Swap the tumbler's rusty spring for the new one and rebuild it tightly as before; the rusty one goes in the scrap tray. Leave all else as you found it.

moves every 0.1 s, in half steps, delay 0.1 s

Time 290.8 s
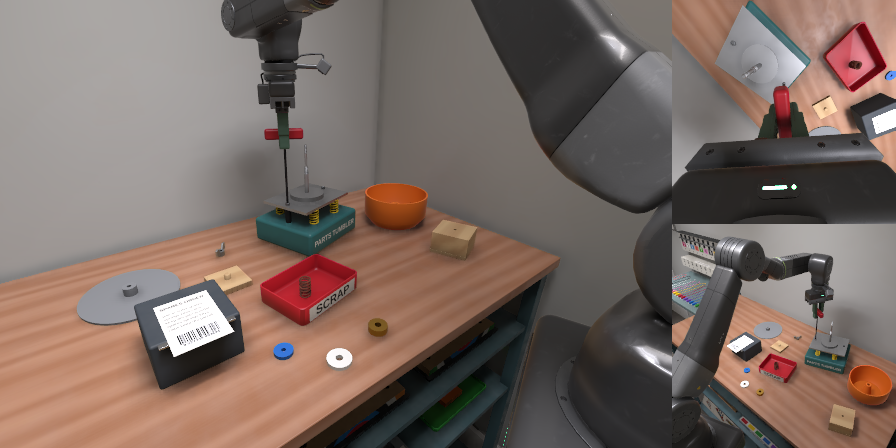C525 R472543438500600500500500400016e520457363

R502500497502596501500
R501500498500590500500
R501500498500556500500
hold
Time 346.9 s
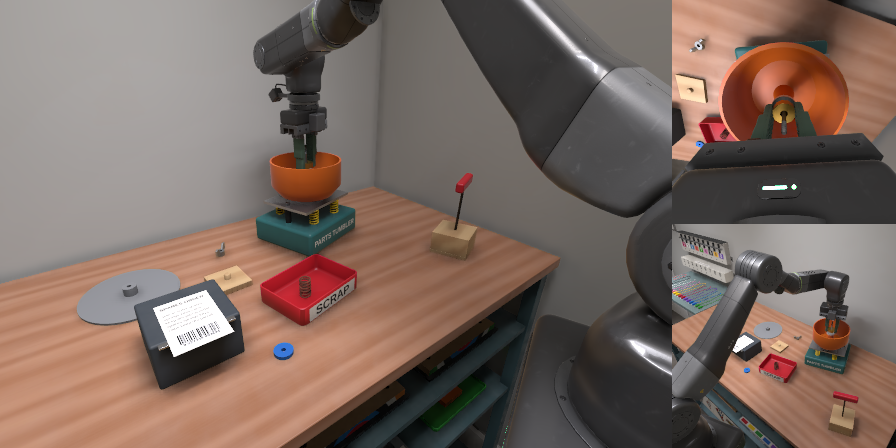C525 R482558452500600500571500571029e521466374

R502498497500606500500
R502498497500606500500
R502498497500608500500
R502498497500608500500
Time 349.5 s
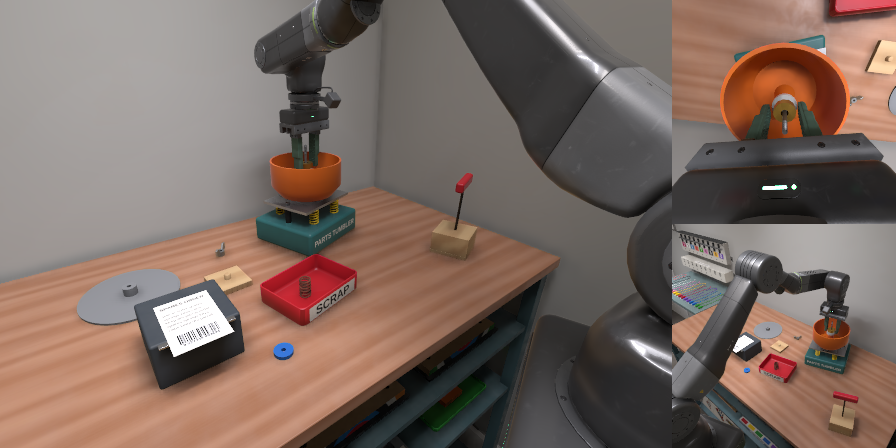C525 R482558452500600500436500423039e521466374

R499498497500432500500
R501498498501402498500
R502498497501394498500
R500498496500394500500
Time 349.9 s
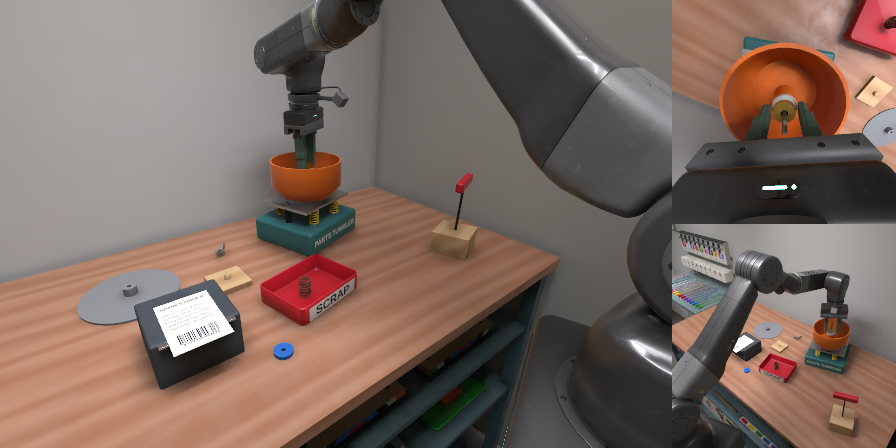C525 R482558452500600500485500401039e521466374

R499498497500392500500
R501498498500392500500
R501498498500394500500
R501498498500394500500
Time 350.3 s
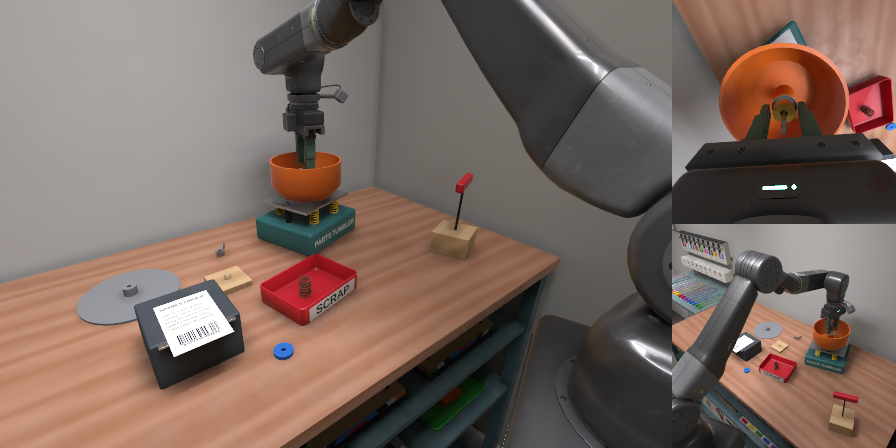C525 R482558452500600500554500416039e521466374

R501498498500392500500
R502498497500392500500
R500498496500394500500
R499498497500394500500
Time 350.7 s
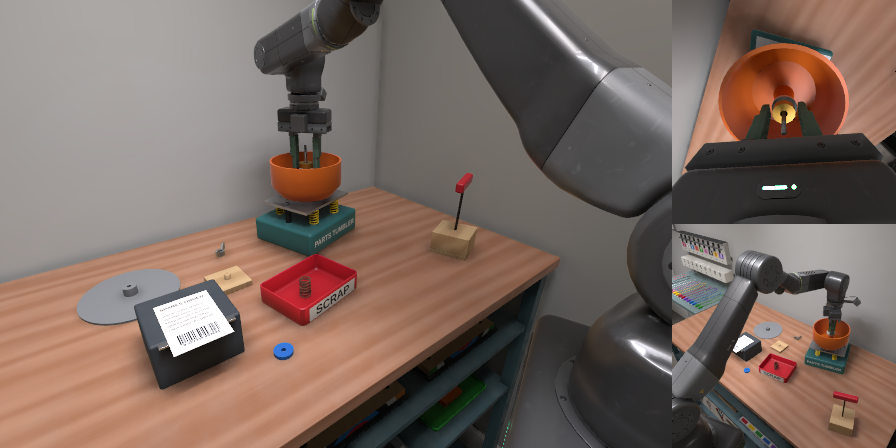C525 R482558452500600500600500493039e521466374

R499498497500392500500
R501498498500392500500
R502498497500394500500
R502498497500394500500
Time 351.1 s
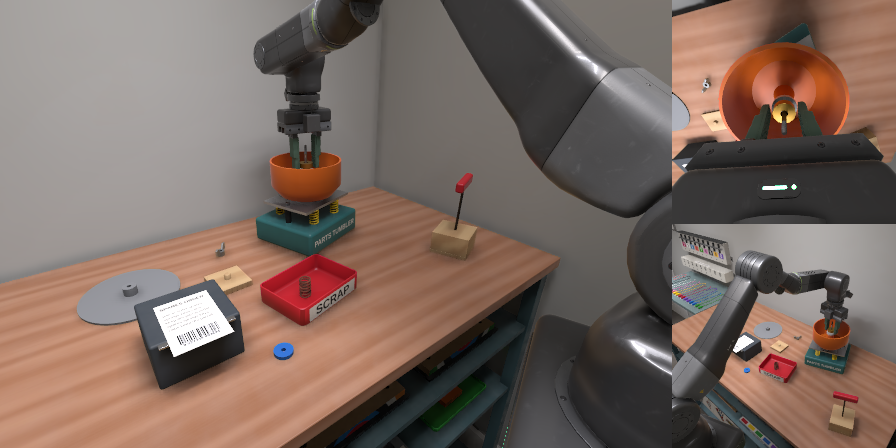C525 R482558452500600500573500568039e521466374

R501498498502392501500
R501498498502392501500
R500498496501392498500
R499498497501394498500
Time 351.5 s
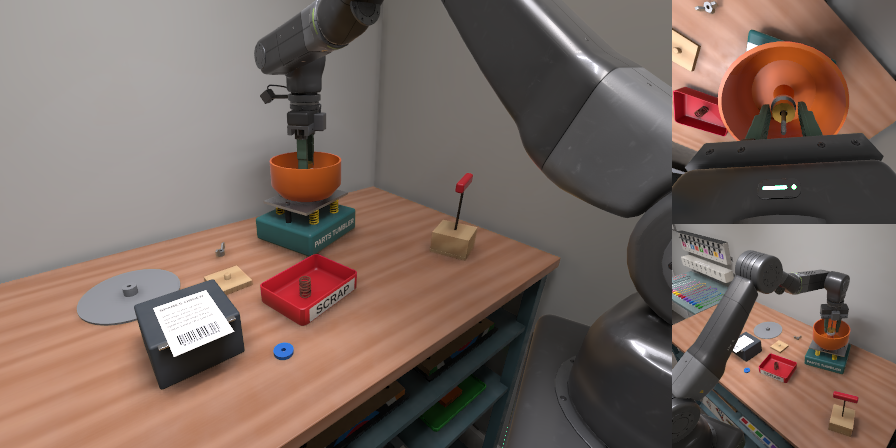C525 R483558452500600500500500600039e521466374

R499498497500394500500
R501498498500392500500
R501496498500392500500
R502498497500394500500
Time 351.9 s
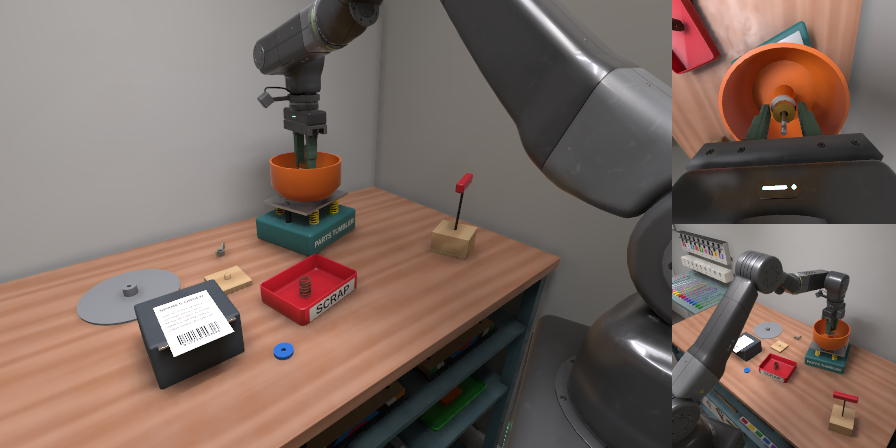C525 R482558452500600500434500575039e521467374

R502498497500394500500
R501498498502392501500
R499498497502392501500
R500498496500418500500
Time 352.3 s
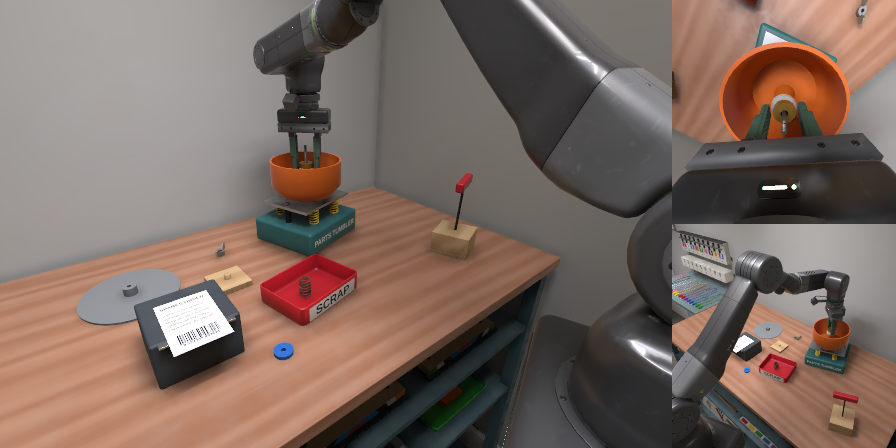C525 R482558452500600500400500492039e521466374

R501498498500462500500
R501498498500490500500
hold
R499498497500500500461
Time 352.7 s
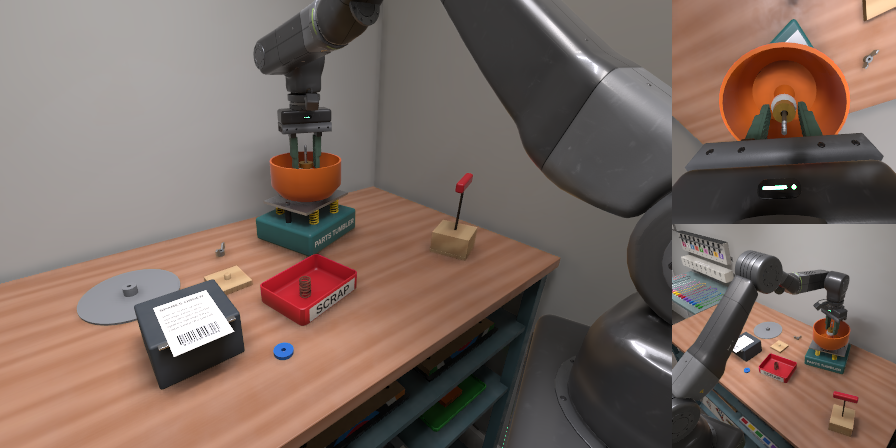C525 R482558452500600500406500465039e521466374

hold
hold
hold
hold
hold
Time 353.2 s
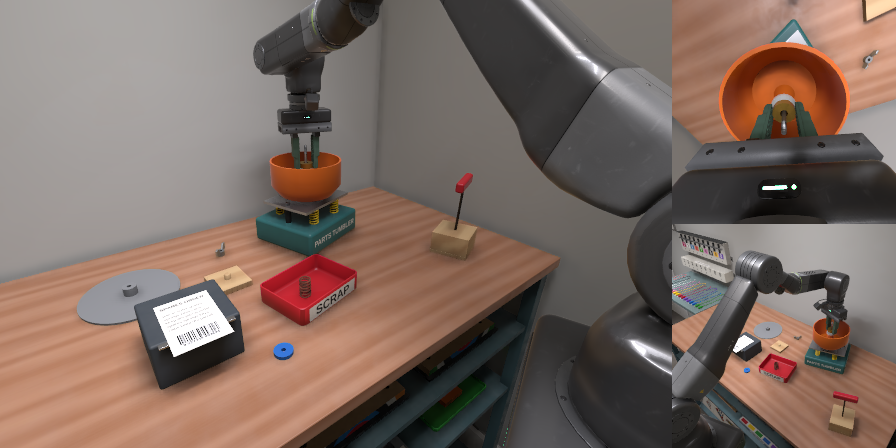C525 R482558452500600500406500465031e521467374

R502498497500526500500
R502498497500570500500
R502498497500598500500
R502498497500606500500
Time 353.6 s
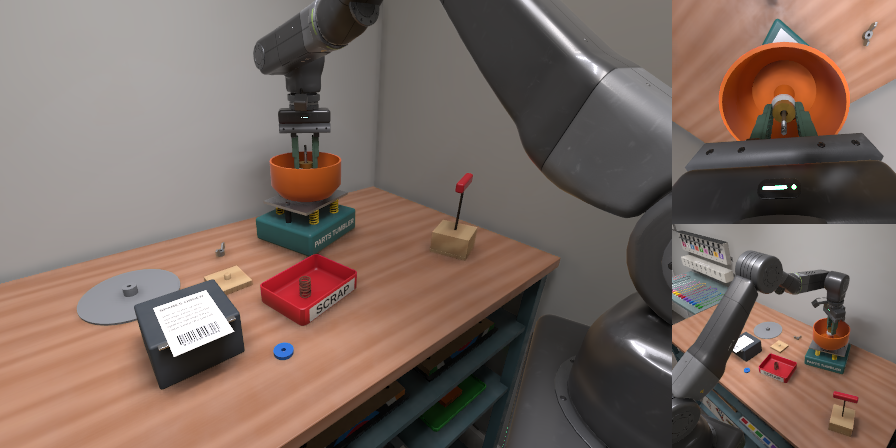C525 R482558452500600500400500499031e521466374

R502498497500606500500
R502498497500606500500
R502498497500608500500
R500498496500608500500
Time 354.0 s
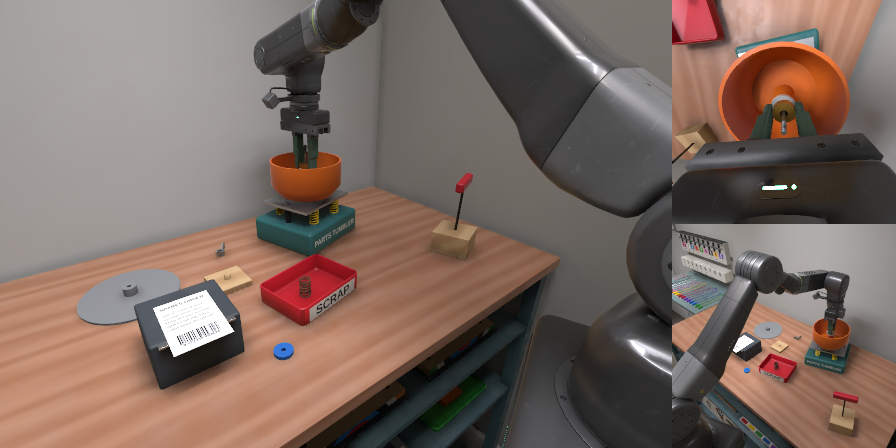C525 R482559452500600500439500579031e521466374

R499498497500608500500
R499498497500608500500
R501498498500606500500
R501498498500606500500
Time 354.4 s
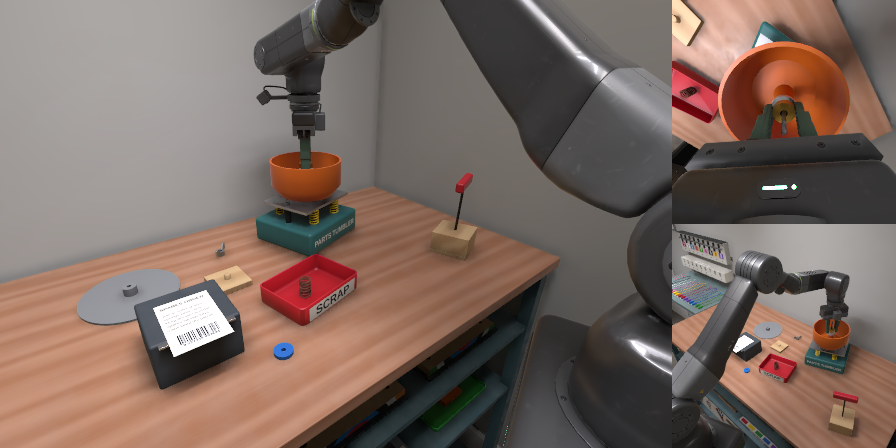C525 R482559452500600500516500599031e521466374

R501498498500608500500
R501498498500608500500
R501498498500608500500
R501498498500608500500
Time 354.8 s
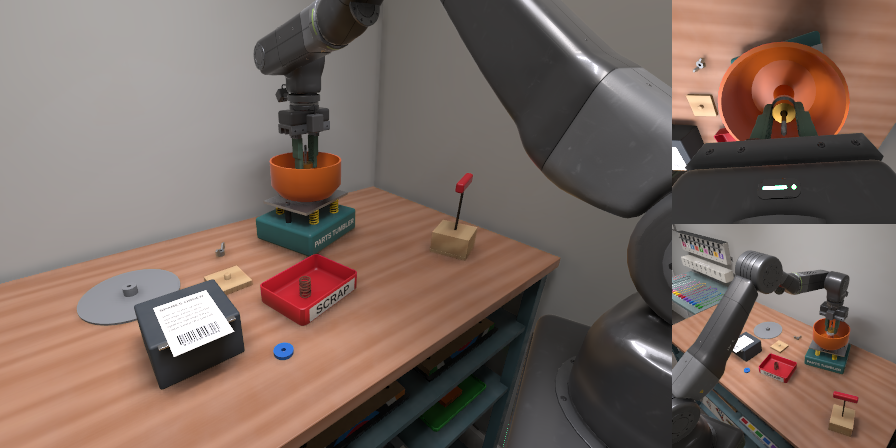C525 R482559452500600500584500555031e521466374

R501498498500606500500
R501498498500606500500
R501498498500608500500
R501498498500608500500
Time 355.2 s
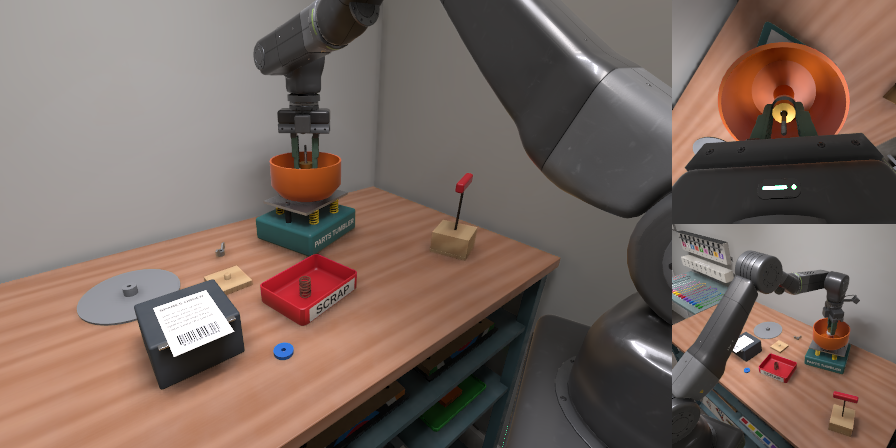C525 R482559452500600500597500476031e521466374

R501498498500608500500
R501498498500606500500
R501498498500606500500
R501498498500608500500
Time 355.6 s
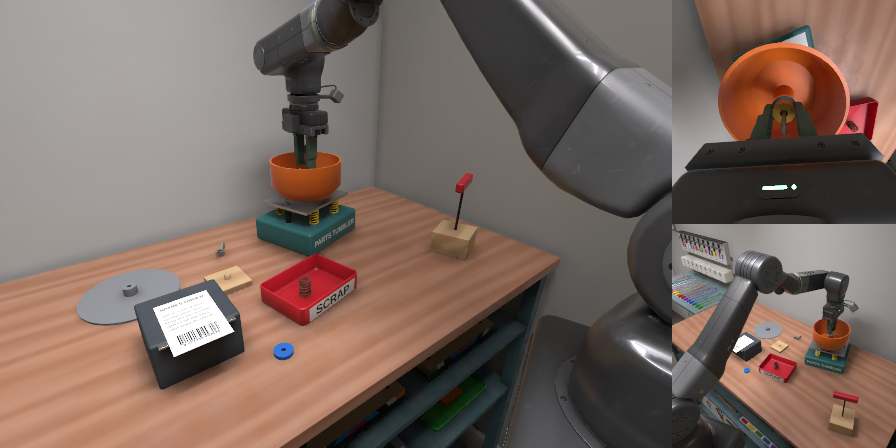C525 R482559452500600500558500418031e521467374

R502498497500608500500
R502498497500608500500
R502498497500608500500
R502498497500606500500
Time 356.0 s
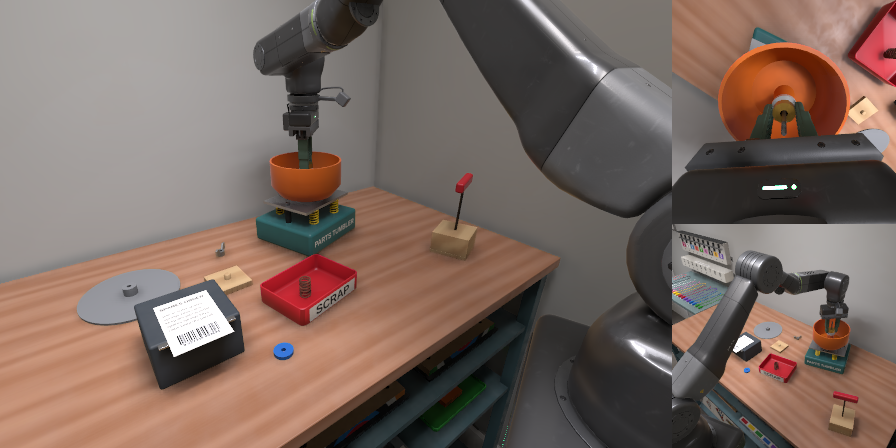C525 R482559452500600500479500402031e521466374

R502498497500582500500
R502498497500540500500
hold
hold
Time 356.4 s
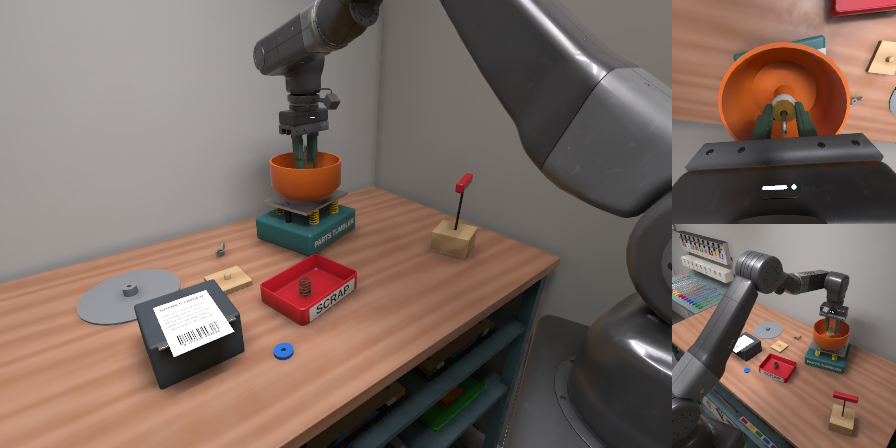C525 R482559452500600500436500423031e521466374

R502498497500498500510
R502498497500498500508
hold
hold
R499498497500492500500
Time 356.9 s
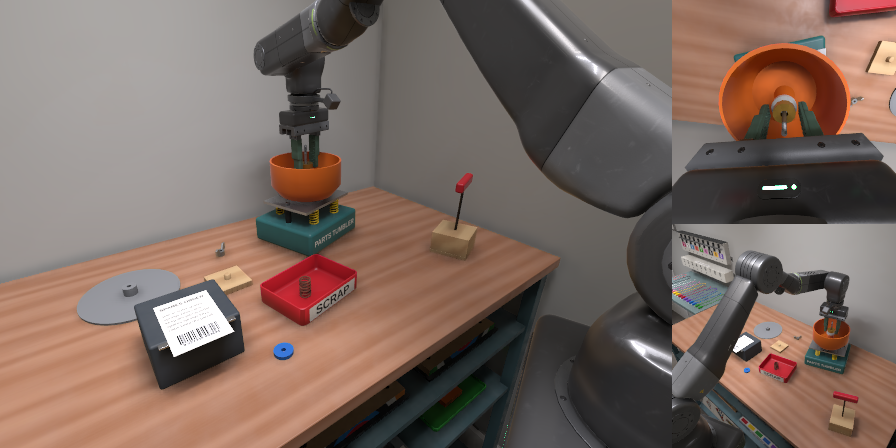C525 R483559452500600500436500423041e521466374

R499498497500454500500
R499498497500414500500
R501498498500396500500
R501498498500394500500
